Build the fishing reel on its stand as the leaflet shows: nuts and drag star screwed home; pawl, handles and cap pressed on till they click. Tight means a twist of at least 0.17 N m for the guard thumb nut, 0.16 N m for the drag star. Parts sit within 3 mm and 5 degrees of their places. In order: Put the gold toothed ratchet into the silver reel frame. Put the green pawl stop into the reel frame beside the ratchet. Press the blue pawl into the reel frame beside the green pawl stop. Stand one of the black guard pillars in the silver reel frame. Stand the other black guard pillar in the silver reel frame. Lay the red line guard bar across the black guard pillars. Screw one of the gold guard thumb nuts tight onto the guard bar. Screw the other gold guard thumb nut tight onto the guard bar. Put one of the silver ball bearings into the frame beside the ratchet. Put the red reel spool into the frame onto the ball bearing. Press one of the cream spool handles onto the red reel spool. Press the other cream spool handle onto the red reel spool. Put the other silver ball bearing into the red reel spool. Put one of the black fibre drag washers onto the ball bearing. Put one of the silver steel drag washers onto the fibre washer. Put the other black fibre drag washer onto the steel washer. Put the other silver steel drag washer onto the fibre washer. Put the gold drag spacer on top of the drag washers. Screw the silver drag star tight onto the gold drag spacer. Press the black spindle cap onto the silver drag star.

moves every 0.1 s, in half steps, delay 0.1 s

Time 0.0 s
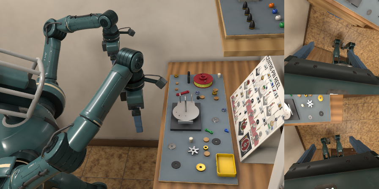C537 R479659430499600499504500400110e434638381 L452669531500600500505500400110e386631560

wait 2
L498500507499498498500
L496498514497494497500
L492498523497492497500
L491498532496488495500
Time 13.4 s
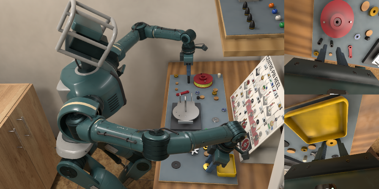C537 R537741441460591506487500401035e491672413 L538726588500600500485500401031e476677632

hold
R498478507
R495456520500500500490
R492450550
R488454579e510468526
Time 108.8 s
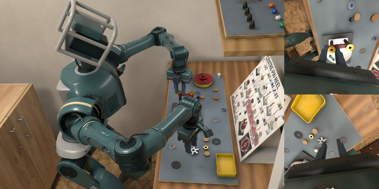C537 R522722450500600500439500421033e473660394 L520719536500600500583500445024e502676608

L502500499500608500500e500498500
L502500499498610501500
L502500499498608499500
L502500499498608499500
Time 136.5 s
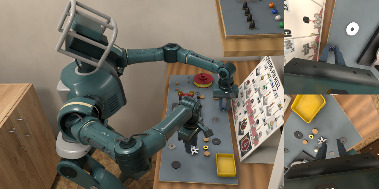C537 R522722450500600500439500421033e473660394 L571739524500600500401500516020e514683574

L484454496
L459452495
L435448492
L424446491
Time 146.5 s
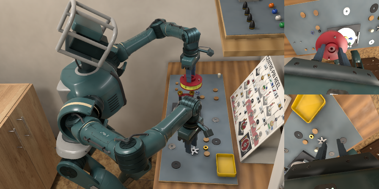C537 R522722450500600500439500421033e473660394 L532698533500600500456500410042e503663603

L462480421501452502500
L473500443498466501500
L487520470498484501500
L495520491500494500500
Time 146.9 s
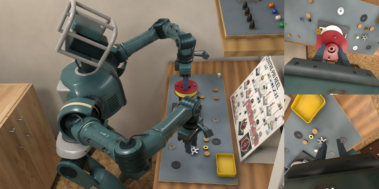C537 R522722450500600500439500421033e473660394 L525698518500600500485500401042e508658591

L499506498500498500500
hold
L500498500
hold
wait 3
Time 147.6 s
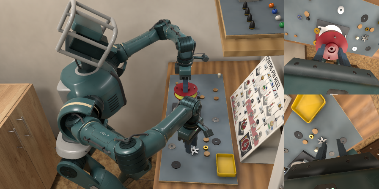C537 R522722450500600500439500421033e473660394 L525699518500600500486500401042e508659590

hold
L500502500
L498506501500498500500
L498508501
L498510501
L500510500
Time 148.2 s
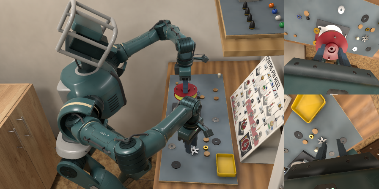C537 R522722450500600500439500421033e473660394 L525700518500600500487500401042e508659591

L500510500
L500510500
L500506500
hold
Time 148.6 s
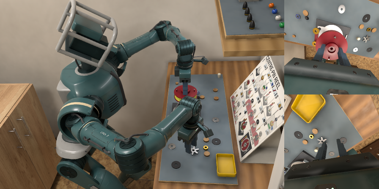C537 R522722450500600500439500421033e473660394 L525703518500600500486500401042e508661591

hold
L500516500
L500536500
L500554500
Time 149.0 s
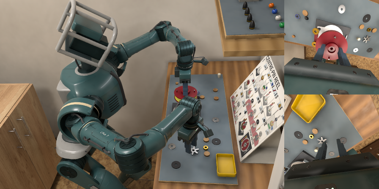C537 R522722450500600500439500421033e473660394 L525706518500600500487500401042e509663591

L500562500
L501560502
L501548502e501518504
L501532502e501510502
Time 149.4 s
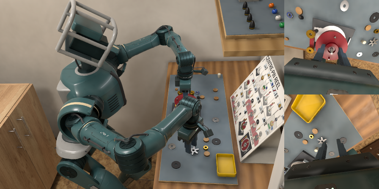C537 R522722450500600500439500421033e473660394 L525717518500600500486500401042e509668592

L501520502500500500514e500504500
L500510500500498500508e500502500
L500502500
hold
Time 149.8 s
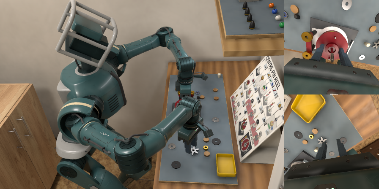C537 R522722450500600500439500421033e473660394 L525723518499600500487500401050e509669593

hold
hold
L500486500
L500468500
L500454500
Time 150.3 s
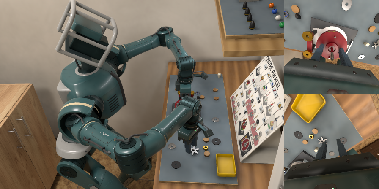C537 R522722450500600500439500421033e473660394 L525720518499600500487500401050e509669593

L501444502
L507428510
L517422524500502500483
L535454548
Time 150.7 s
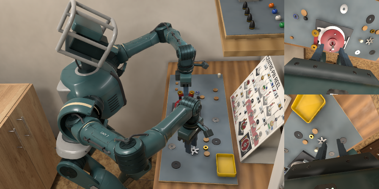C537 R522722450500600500439500421033e473660394 L527704521500600500487500401045e508662593

R501500504 L552496570e480502545
R504504520 L560522583
R505510540 L559528581
R510518562 L557532579
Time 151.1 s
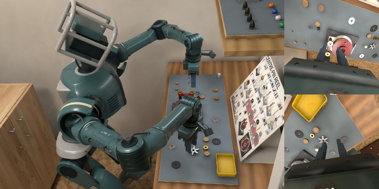C537 R523723454500600500439499421033e476660397 L539706537499600500486499401033e503665603

R512522578 L558532579
R513522586 L559532581
R512522582 L557532579
R507520560e532502547 L557532579e488510516
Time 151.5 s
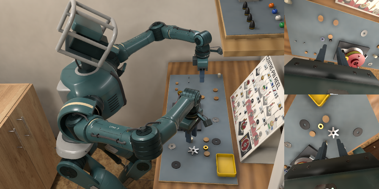C537 R525728472500600499439499421033e487662410 L552714555499600500486499401033e500670609

R504520536 L558530579
R503510516 L558530579
R500504506 L558532579
L557532579501500498500
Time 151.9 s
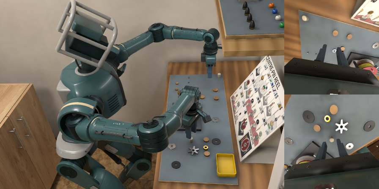C537 R526731477500600499439499421033e489662414 L563720570499600500486500401033e499672611

L556530577
L558530579
L555530574
L544530556
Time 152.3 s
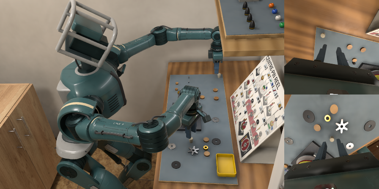C537 R526731477500600500439500421033e489662414 L575726588499600500486500401033e502675608

L529524535
L513514515
L505504503
hold
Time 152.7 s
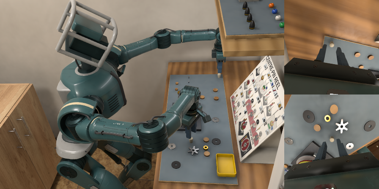C537 R526731477500600500439500421033e489662414 L581731595499600500486500401033e506677602

hold
hold
R499518498
R499534498
R499540498
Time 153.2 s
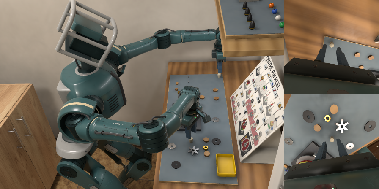C537 R526733477500600499439499421033e490664414 L581731595500600500486500401033e506677602

R500536500
R500522500
R500510500500498500476
hold
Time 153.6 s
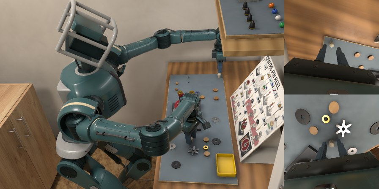C537 R526740477500600499439499421032e490667414 L581731595500600500486500401033e506677602

R500500500500502500500
R500500500
hold
hold
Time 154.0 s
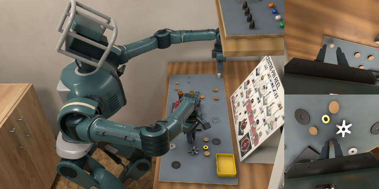C537 R526740477500600499438499421016e490667414 L581731595500600500486500401033e506677602

R501478502
R502454506500498500500
R505438526500494500500
R510432549500488500500
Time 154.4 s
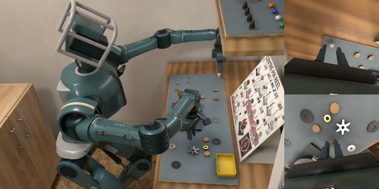C537 R526733478500600500439500421016e490665414 L581731595500600500486500401033e506677602

R516440570500482500500
R520454582500478500500e524476574
R520462588500478500500
R520462588500478500500
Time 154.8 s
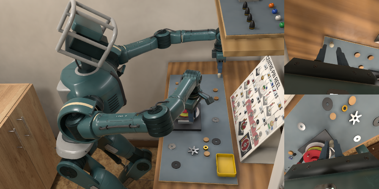C537 R530720497500600499453499412016e495658431 L581731595500600500486500401033e506677602

R521462586500478500500
R520464582500478500500
R515478564501484498500
R510494541501490498500
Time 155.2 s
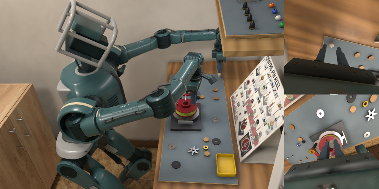C537 R534713514500600499467499406016e498657449 L581731595500600500486500401033e506677602

R506500519
R502500506
hold
hold
hold
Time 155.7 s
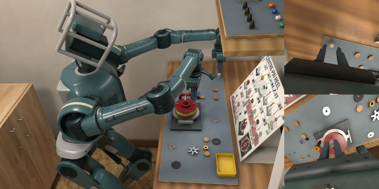C537 R535713516500600500469500405016e498658452 L581731595500600500486500401033e506677602

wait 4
R500502500
R500508500
R500512500
R501512502
R501510502
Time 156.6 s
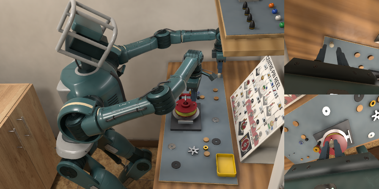C537 R535714516500600500469500405016e498659451 L581731595500600500486500401033e506677602

R500510500
R500512500
R502512499
R500512500
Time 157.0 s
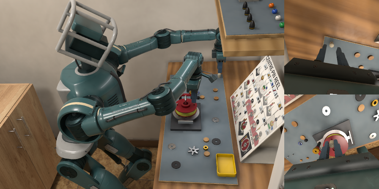C537 R535717517500600500469500405016e498660452 L581731595500600500486500401033e506677602

R500510500
R500510500
R500512500
R500512500
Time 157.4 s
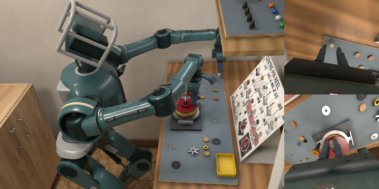C537 R535719517500600500469500405016e499661451 L581731595500600500486500401033e506677602

R500510500
R500510500
R500510500
R500510500
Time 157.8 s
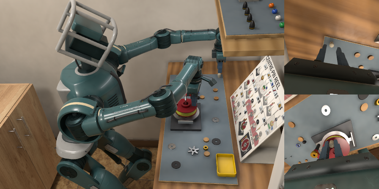C537 R535721517500600500469500405016e499662451 L581731595500600500486500401033e506677602

hold
hold
R498504501500500500515 L502518499
R500500500500500500509 L502534499e500510500
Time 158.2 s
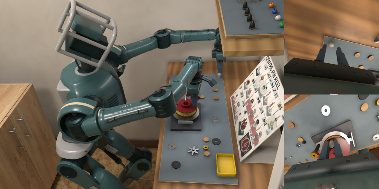C537 R535721517500600500469500405017e499662451 L581732594500600500486500401033e506678602

L500538500e500510500
L500532500
L500522500
L500512500500500500476
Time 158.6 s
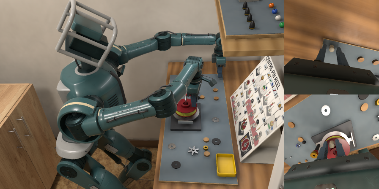C537 R535721517500600500469500405025e499662451 L581739595500600500486500401033e506680601

hold
hold
hold
hold
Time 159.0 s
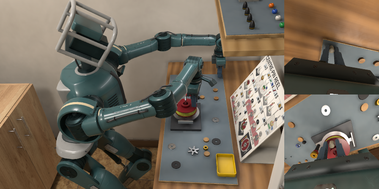C537 R535721517500600500469500405025e499662451 L581740594500600500486500401016e506680601

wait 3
R498476501 L496478493
R497452497 L487458483500502500500
R488438474500498500500 L465454460
R480442452500496500528 L444462437
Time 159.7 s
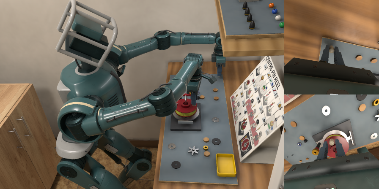C537 R535716516500600500469500405025e498659451 L580735593500600500486500401016e505678603

R471476429500494500500 L435466427e469484543
R466514414499494502500 L434466425e481480527
R465532408499494502500e478504404 L434466424
R463534409500494500500 L434466424
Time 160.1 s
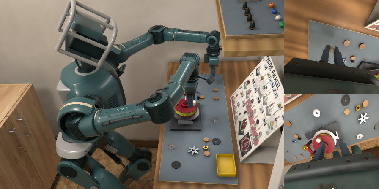C537 R529711502500600500472500404048e495656435 L566727578501600501485501401016e498675612

R463534409500492500500 L434466425
R463536411499492502500 L436466425
R463536409499494502500 L434468424
R463534409500494500500 L434466424
